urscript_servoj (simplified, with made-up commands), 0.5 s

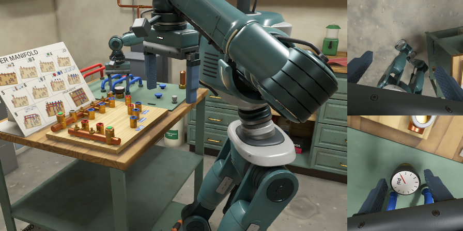R joints 75 80 -87 79 90 -78 -91, 413 -557 917, 0 0 -100, 100 0 0, 66. L joints 128 78 -87 128 -56 115 -86, 270 309 1186, 0 1 -100, 58 -82 0, 110. Torso joints 428. Base. Camera 340 953 1399, -11 -92 -39, -99 12 0
right: servoj([1.3154, 1.3985, -1.5203, 1.3770, 1.5706, -1.3685, -1.5927])
right: rq_move(102)
left: servoj([2.2322, 1.3564, -1.5124, 2.2425, -0.9859, 2.0121, -1.5054])
left: rq_move(0)
set_torso([0.428])
set_base([0.000, 0.000, 0.0000])

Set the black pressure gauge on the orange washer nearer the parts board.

right: servoj([1.3022, 1.3998, -1.5231, 1.3747, 1.5777, -1.3461, -1.5977])
right: rq_move(153)
set_base([0.000, 0.000, 0.0001])
